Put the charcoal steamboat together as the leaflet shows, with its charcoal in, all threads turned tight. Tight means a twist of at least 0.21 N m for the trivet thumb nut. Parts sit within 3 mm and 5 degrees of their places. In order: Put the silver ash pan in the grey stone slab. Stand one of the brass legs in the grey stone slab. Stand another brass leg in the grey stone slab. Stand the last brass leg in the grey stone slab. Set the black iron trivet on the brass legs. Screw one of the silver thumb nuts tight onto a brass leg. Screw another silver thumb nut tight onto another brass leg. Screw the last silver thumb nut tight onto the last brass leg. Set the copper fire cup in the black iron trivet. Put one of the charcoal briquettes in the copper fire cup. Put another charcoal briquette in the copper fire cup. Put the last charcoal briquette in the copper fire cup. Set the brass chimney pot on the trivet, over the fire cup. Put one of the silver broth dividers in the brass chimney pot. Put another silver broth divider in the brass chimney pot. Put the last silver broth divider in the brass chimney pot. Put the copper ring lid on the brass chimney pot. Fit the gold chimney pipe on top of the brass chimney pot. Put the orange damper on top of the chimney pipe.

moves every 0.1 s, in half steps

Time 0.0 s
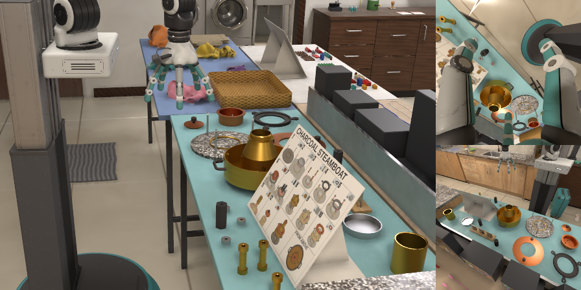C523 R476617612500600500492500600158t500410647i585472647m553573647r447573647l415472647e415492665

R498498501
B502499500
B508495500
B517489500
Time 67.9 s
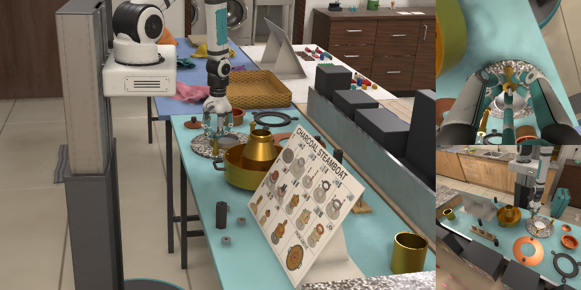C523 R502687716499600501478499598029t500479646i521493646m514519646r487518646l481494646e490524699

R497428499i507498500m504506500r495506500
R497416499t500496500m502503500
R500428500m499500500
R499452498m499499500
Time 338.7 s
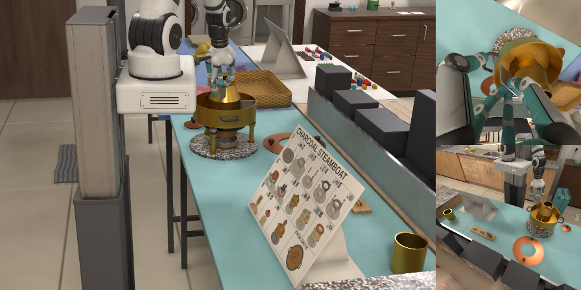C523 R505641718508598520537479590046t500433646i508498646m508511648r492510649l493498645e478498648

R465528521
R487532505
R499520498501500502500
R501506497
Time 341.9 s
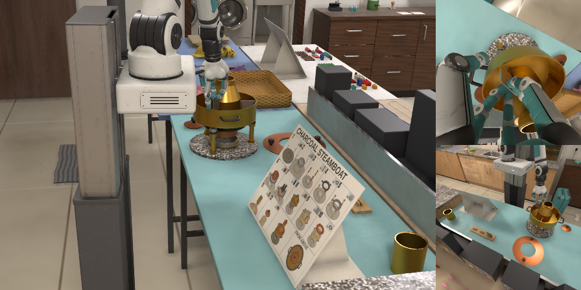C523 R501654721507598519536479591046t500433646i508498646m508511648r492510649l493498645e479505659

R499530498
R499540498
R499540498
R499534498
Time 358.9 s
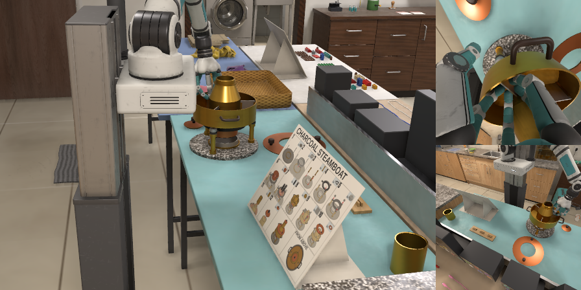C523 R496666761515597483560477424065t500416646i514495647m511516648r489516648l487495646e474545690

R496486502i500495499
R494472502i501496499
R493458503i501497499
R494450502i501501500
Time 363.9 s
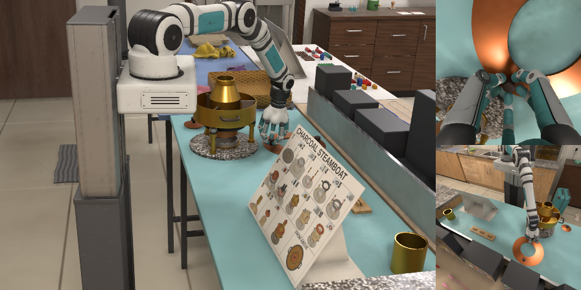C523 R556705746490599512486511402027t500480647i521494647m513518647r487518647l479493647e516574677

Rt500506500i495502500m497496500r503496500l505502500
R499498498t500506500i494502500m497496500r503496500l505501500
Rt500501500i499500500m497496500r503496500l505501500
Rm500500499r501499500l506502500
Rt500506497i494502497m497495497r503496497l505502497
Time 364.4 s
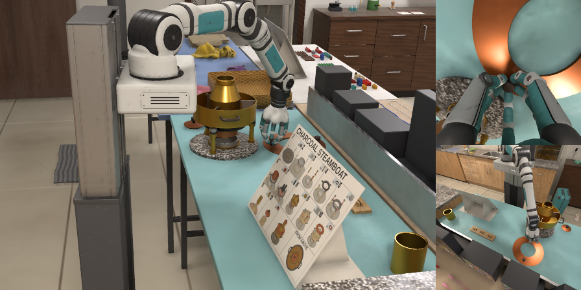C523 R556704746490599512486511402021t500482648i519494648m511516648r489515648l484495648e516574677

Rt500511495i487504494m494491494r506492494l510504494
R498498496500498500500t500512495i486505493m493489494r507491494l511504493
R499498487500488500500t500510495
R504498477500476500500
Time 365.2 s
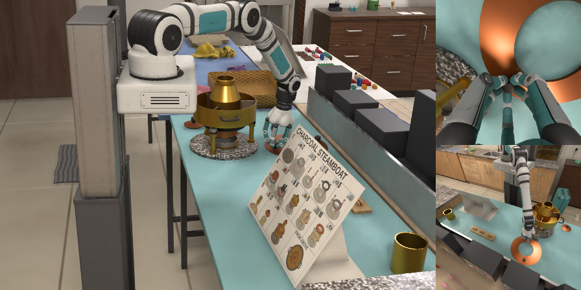C523 R560705736486599507527510404019t500485647i516497646m509516646r487513647l484494647e519574675

R538496461500432500500i488500494m496488494r511492493
R539496464500434500500t500510495i487500494m496487494r513491493l513507492
R536496472500442500500t500512494i485500492m495485492r514490491l514509490
R531496481500452500500i484500492m495484492r515490491
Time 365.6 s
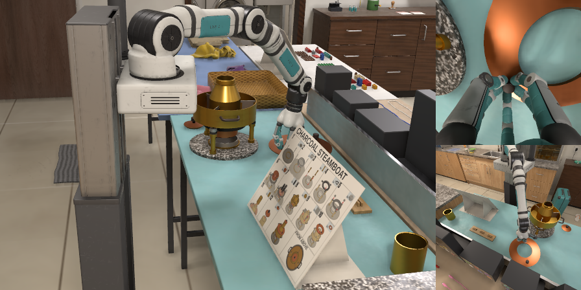C523 R568705729485599500567510426019t500485647i516497646m509516646r487513647l485494647e523578671

R523498486500464500500i484499492l514510490
R516496491500474500500
R507496495500486500500
hold
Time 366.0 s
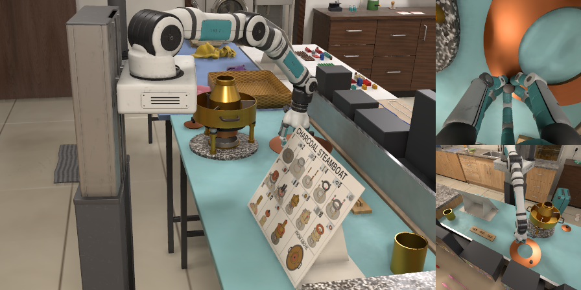C523 R572705727485599497580510441018t500485647i516497646m509516646r488513647l485494646e523583670

Ri484498493m495484492r516491491l514510491
hold
Rt500509495i488500494m495488494r510491493l511507493
Rt500503499i496500498m498496498r503497498l504502498
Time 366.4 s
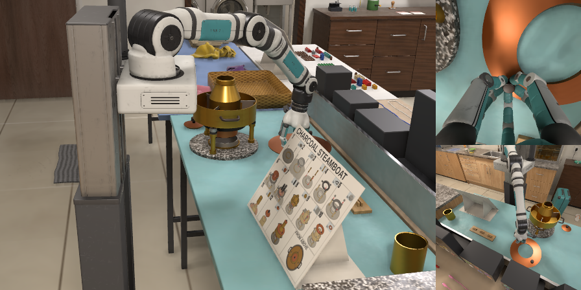C523 R572705727485599497580510441019t500485647i516496647m510516646r489514647l484495647e523583670

R497494497502496499500t500499500i500501500m500501500r499499500l500499500
R497482497502490499500i501501500r499500500l499499500
R497472497503480497500r499500500
R497476497507454491500t500499499i501500499m500500499r499501499l499500499
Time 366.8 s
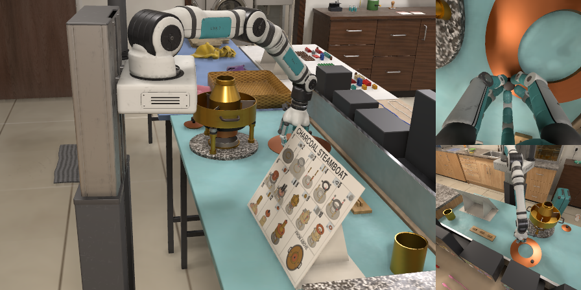C523 R572702727486599497584510447021t500483647i518496647m510517647r487515647l483494647e523578671

R497488497510428487500t500496500i503499500m502502500r498503500l497499500
R497494497511416485500t500492500i506497500m505505500r497506500l494498500
R497494497512414482500t500490500i509495500m507507500r496508500l491497500
R496494495512414482500t500491500i508496500m507507500r496507500l491498500
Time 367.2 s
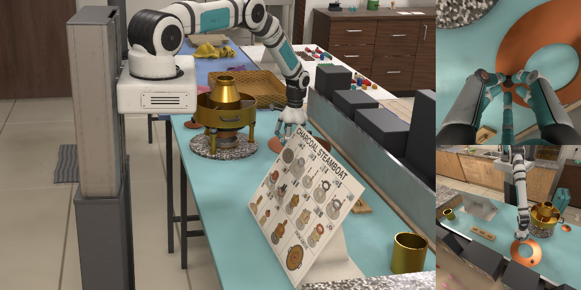C523 R572701727498600501600502502033t500476647i522494647m514521646r485519647l479492646e522568672

R496494495512414482500m504504500r498504500
R497494497513414484500m501501500
R497494497511416485500i501499500
R498494496511424485500
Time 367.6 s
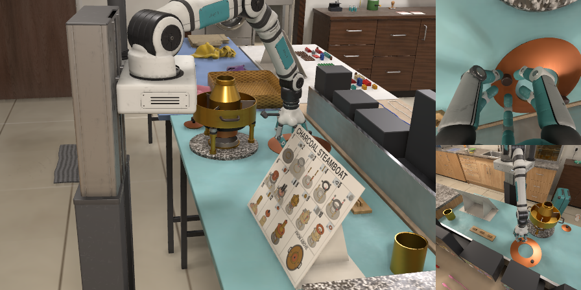C523 R572700727507599512579487560042t500471647i528492647m517524646r483523647l472491646e521560671

R496496495509430485500
R498494496509434485500
R498496496508438488500
R498496496507452491500
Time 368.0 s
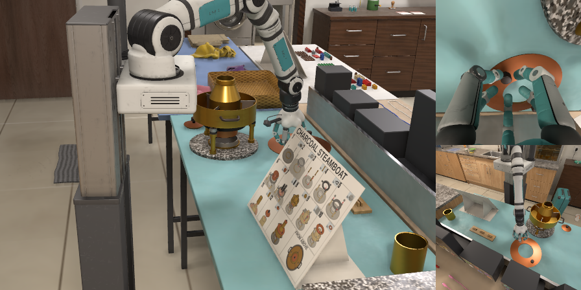C523 R572699727509597522540476588042t500471647i528491647m517524646r483523647l472491647e523557669

R498496496504474494500
hold
R497498499500498500500
R497498499
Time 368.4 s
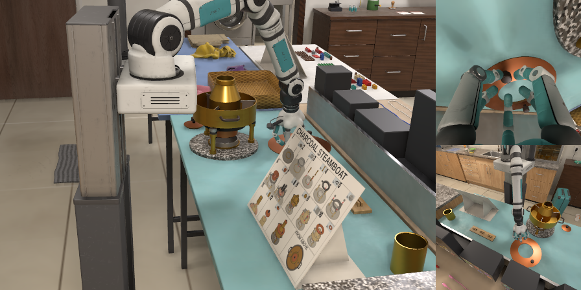C523 R572699727508597525529474592042t500471647i528491647m517524646r483523647l472491647e523557668

hold
hold
R499500498500512500500t500504500i497501500m499498501r502498500l503501500
R497502499500522500500t500506500i495501500m498496501r503496500l505501500
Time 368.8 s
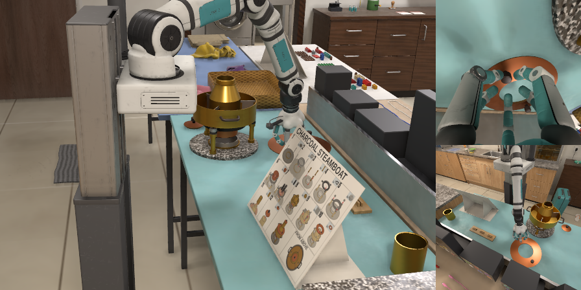C523 R572700727509597524534474590040t500473647i527492647m517523647r483522647l473491647e523557668

R497506497500528500500t500506500m498496500r503496500
R497510497500530500500t500506500i495502500m497495500r503496500l505501500
R498520496500520500500t500506500i495502500m496495500r504496500l505502500
R498526496t500506500i495502500r504496500l505502500
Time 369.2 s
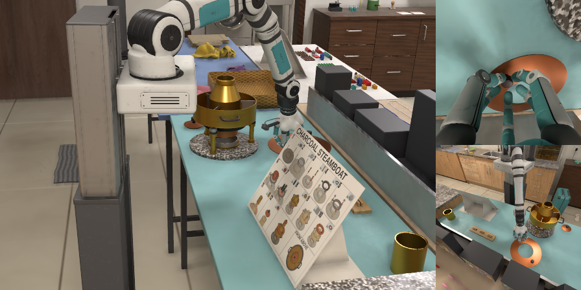C523 R572703727513597522549475583027t500480647i521493647m513518647r487518647l479493647e522559670

R498518496t500506500i495502500m496495500r504495500l505502500
Rt500500499i495502500m496495500r503495500l505502500
Ri495502500m496495499r500499499l505502500
Rm499499499l501500500
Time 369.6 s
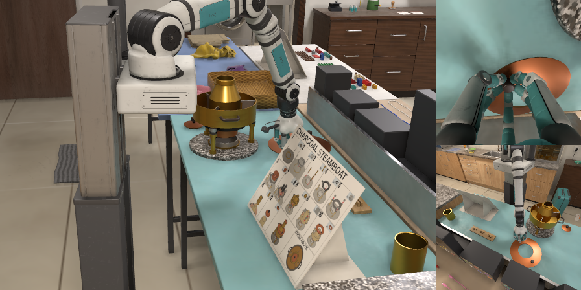C523 R572705727513597522549474583022t500481647i517495648m511515648r489516648l482494648e522561670

Rt500514494i485505491m490486490r510486490l515505491
Rt500524487i473509479m482475479r519474480l528509479
Rt500529481i464511468m477468468r524467469l537512468
Ri465511470l536511470
Ri466510471l535511471
hold
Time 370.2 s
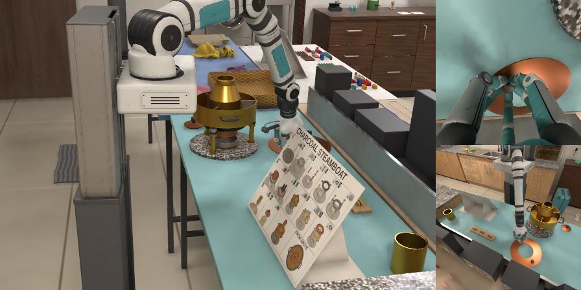C523 R572705727513597522549475584017t500485646i515496646m510514647r489515646l484495646e522561670

R497494499
R497476499502500499500
R497452499
R499420498502498499500
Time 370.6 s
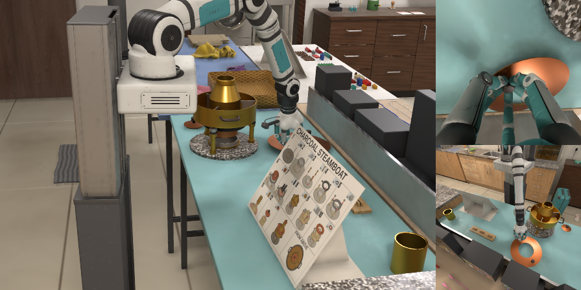C523 R571699727513597522549475584018t500485645i514496646m510514647r489515647l484496646e522557670

R497392497503494501500i467510472m477469468r524467467
R493370499503490501500
R488362496503488501500
R479362496504486500500
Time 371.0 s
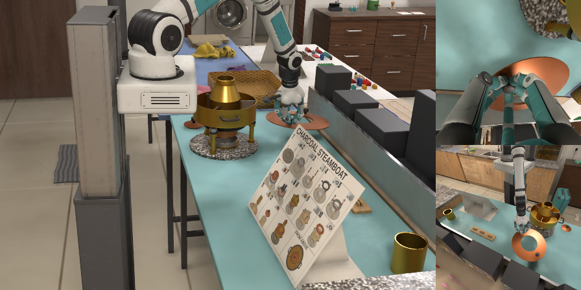C523 R570673727510597523543475587018t500486645i514496646m510514647r489515647l484496646e517537665

R469362493504486500500
R458366493503484501500
R449368493503482501500
R440374490504482500500t500525483i468510473m476468467r525466466l534510472
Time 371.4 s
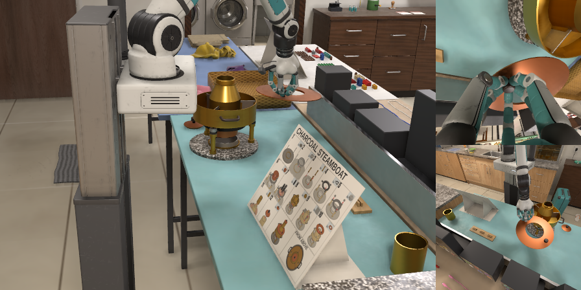C523 R562649725506597525534475590018t500486645i514496646m510514647r489515647l484496646e507517656

R431378489504480500500
R419384488504478498500
R410392487504476498500
R401402486506474498500
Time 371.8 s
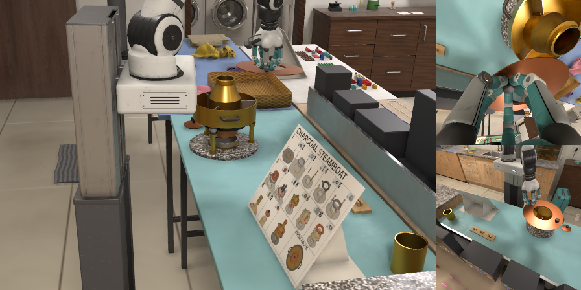C523 R543623723503596527518473595018t500486645i514496646m510514647r489515647l484496646e493501645

R394416485506474498500
R389440483506472498500
R390470485506472498500
R406516487506474498500
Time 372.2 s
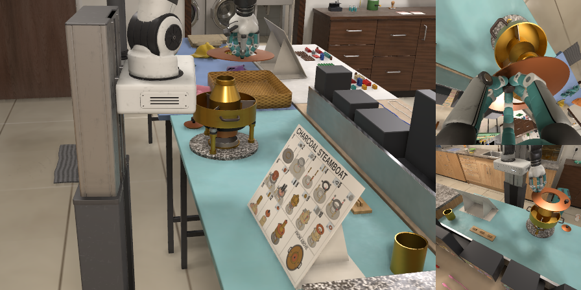C523 R521613720499595530498470595018t500486645i514496646m510514647r489515647l484496646e479492633

R429558490504478498500
R458594493504484500500i468511474m475469467r525467465
R481608495504490500500
R493602494504494500500
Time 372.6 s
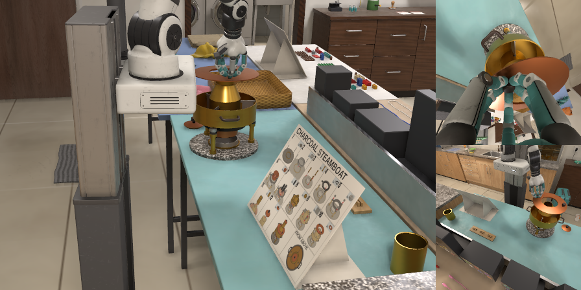C523 R513634719496595530488469594018t500486645i515497646m510514647r489516647l484496646e481495641

R498582496
R500556496
R498536496
R499516498
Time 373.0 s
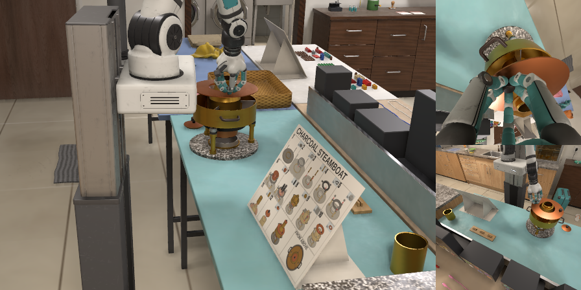C523 R513646719496595531487469594018t500486645i515497646m510514647r489516647l484496646e486501650

Ri469510475m475469467l534510473
hold
hold
hold
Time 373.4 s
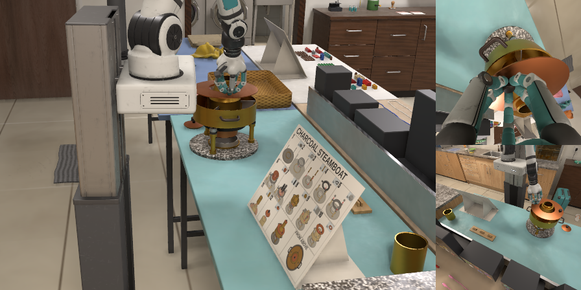C523 R513646719496595531487469594018t500486645i515497646m510514647r489515647l484496646e487502650

R497506497509502501500r525466463
R496520495513504499500
R497534493
R498540496504502500500
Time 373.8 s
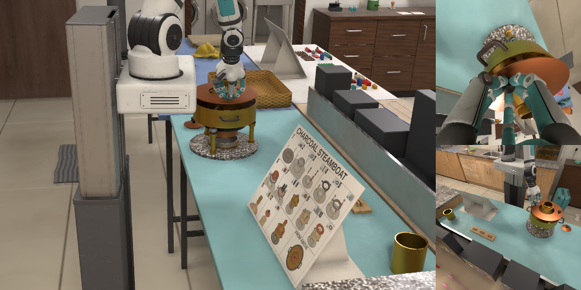C523 R512652718497594535489465593018t500486645i515497646m510514647r489515647l484496646e488504653

R499538498
R500528500
R500512500
Rt500524484i470510476r526466463l533510474
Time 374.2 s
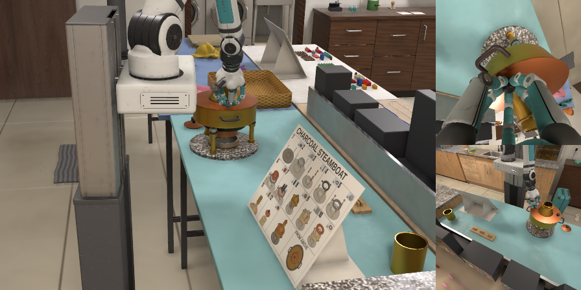C523 R513658718497594535489465593018t500486645i515497646m510515647r489516647l484496646e491508657

hold
hold
hold
R497500499500500500500t500513493i483505490m485482486r515480484l518506489
R497498499t500501500i499500500m500499500r500499500l501500500
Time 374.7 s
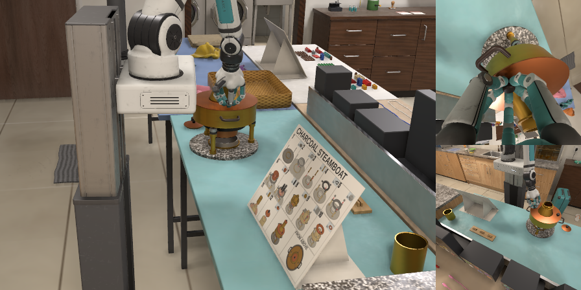C523 R512658718498594535489465593019t500486645i515497646m510515647r489516647l484496646e491508657

Rt500499500i501500500m500501500r499500500l499500500
hold
Rt500499499i500500499m500500499r500499499l500500499
Rt500499499i501499499r500500499l500499499
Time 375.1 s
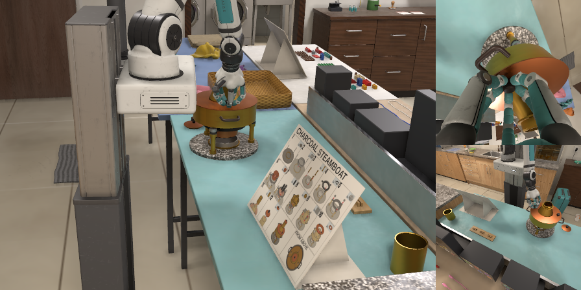C523 R512658719498594535489465593023t500484645i517497646m512517648r487518648l482496646e491508657

Rt500495500i505498500m502503499r498503499l496498500
Rt500488501i510495500m505507499r496506499l491496500
Rt500486502i511495501m507508499r495507499l490495501
Rt500492502i507496501m505505500r497504500l493497501
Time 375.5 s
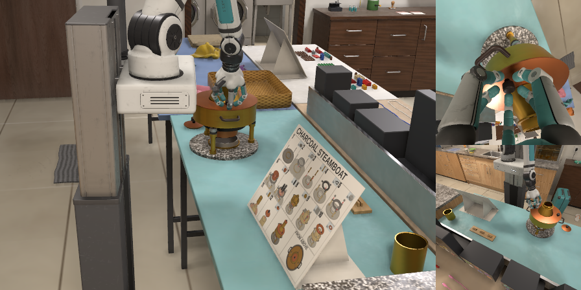C523 R512658719497594535489465593040t500472646i526492646m516523646r484523647l474492646e491508657

Rt500499501i502499501m501501500r499501500l498499500
R499486498t500497500i503499500m501502500r498502500l497499500
R499464498t500492500i506498500m503504500r496504500l494498500
R501434493500498500500t500490500i509497500m505507500r494507500l491497500
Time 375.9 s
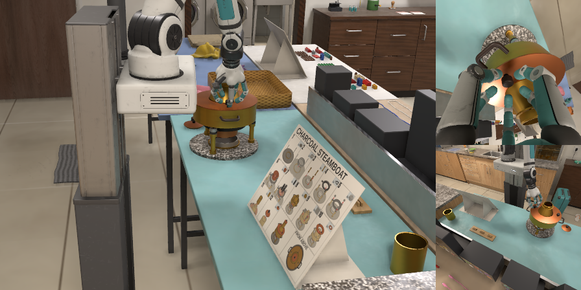C523 R512653719497594535489465593049t500467646i530491647m519526647r481526647l469490647e490506655

R507408484t500489500i511496500m507509500r493509500l490496500
R523402460499494498500t500490500i511496500m507510500r493510500l489496500
R540414434496490495500t500489500i512496500m507510500r493510500l488496500
R555434413494488496500t500489500i512496500m507510500r493510500l488496500
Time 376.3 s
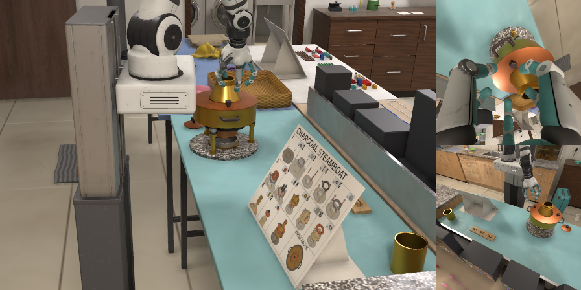C523 R519634709497594534484466593075t500454647i543486647m526537647r473537647l457486647e484495639

R563454401492490497500t500489500i512496500m507510500r493510500l488496500
R569470394492492497500t500491500i509497500m506508500
R571478393494494496500t500495500m504505500
R570486391495496498500
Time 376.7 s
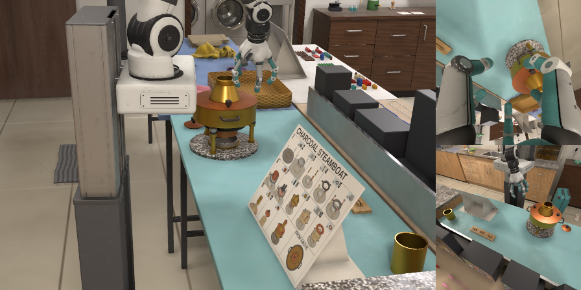C523 R533627687498595530478471593096t500444647i553483647m533545647r467545647l447483647e483491626

R569492389493498499500
R571496389493498499500
R572500391493498499500
R570504391493498499500
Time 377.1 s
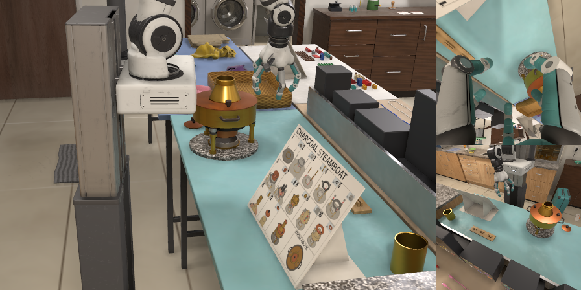C523 R548627664498597526476475594096t500444647i553483647m533546647r467545647l447483647e486491619

R569506389493498499500
R571506389493498499500
R571510389493498499500
R572514391493496499500
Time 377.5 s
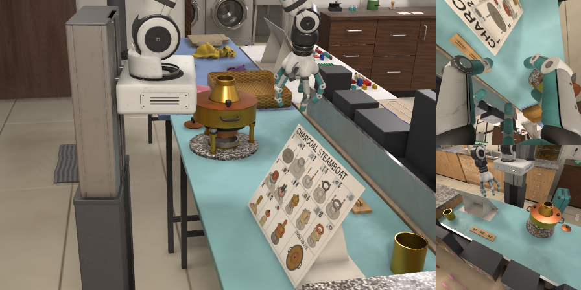C523 R563628640498598521475479594096t500444647i553483647m533546647r467545647l447483647e494493614

R570516391493496499500
R570516391493494499500
R570518391494492496500
R568522392494490496500
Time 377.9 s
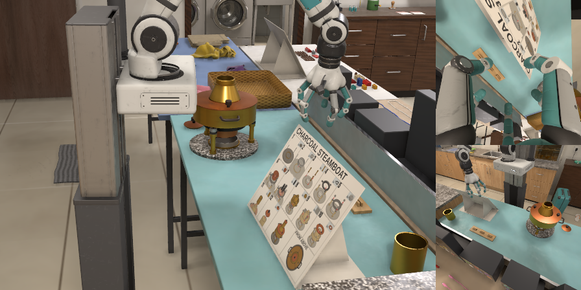C523 R578632618498598517470483594096t500444647i553483647m533546647r467545647l447483647e505498608

R568524392492490497500
R568526392492488497500
R568528392494486496500
R567530395494486496500
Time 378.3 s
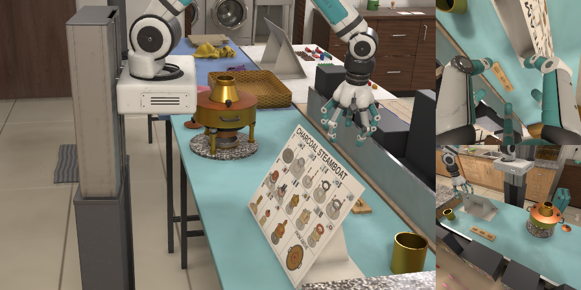C523 R593638595498599513461488591096t500444647i553483647m533546647r467545647l447483647e517507600

R567532395494484496500
R566536397494482496500
R566542397494480496500
R565546400492480497500
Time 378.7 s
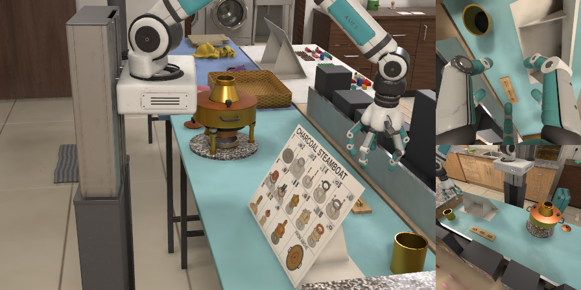C523 R608646573499600509449492586096t500444647i553483647m533546647r467545647l447483647e529520590

R564552403492478497500
R560560408494478496500
R557570412494476496500
R551584423494474496500
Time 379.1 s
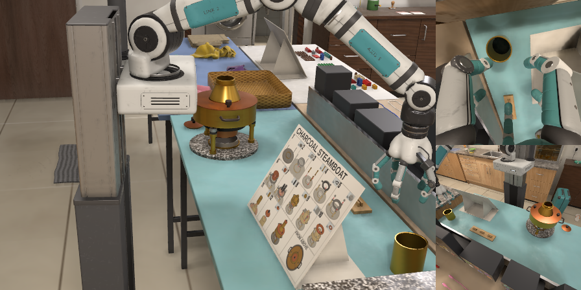C523 R621659553499600504435496576096t500444647i553483647m533546647r467545647l447483647e538540580

R541598438493470499500
R527602461495476498500
R512596482497488497500
R504576494
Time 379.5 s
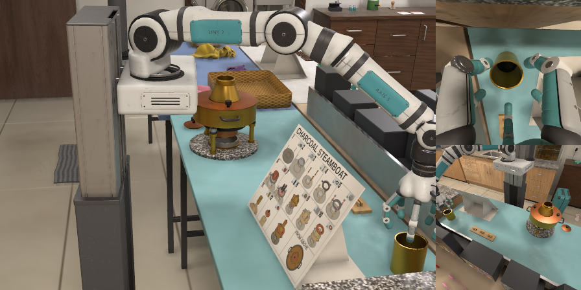C523 R626680545499600501425498566096t500444647i553483647m533546647r467545647l447483647e544564576

R500554500499498498500
R499530503
R497512503
hold
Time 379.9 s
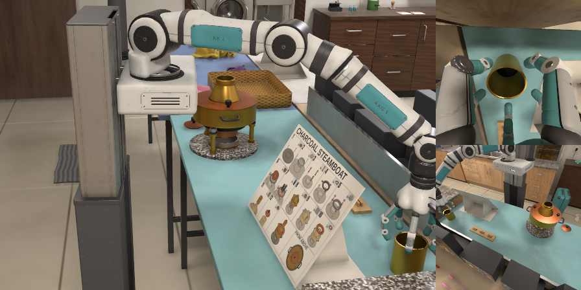C523 R626686545499600501425498566096t500444647i553483647m533546647r467545647l447483647e544571576

hold
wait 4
R497498503
hold
hold
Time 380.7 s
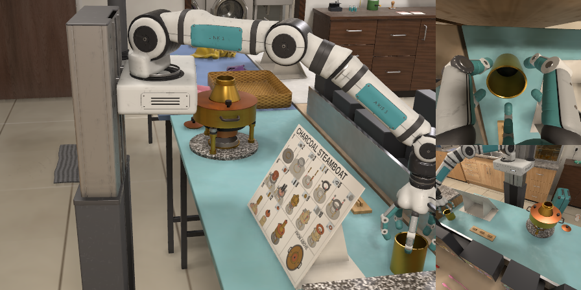C523 R626686545499600501425499566096t500444647i553483647m533546647r467545647l447483647e544571576

R498498501
R501502502497506499500t500504500i496501500m498497500r502497500l504501500
R502506504497512499500t500505500i495501500m497496500r503496500l505502500
R500520504499510498500t500505500
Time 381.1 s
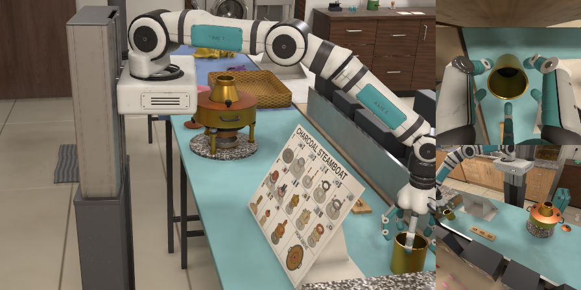C523 R626687546500600500427500568094t500446647i552483647m533545647r468544647l448483647e544572576

R499530503499506498500t500505500i495502500m497496500r503496500l505502500
R499530503t500505500i495502500m497496500r503496500l505502500
R501520502t500505500i495502500m497496500r503496500l505501500
R498510501t500505500i495502500m497496500r503496500l505501500
